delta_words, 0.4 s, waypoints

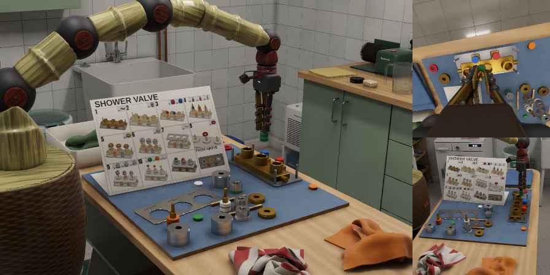R 197 589 1854, 0 100 0, 42 0 -91, 14. Base. Camera 755, 0 32 95, 100 -1 0

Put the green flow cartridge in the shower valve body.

R right 26 down 17 near 89 cw 1 close 7 B500500500
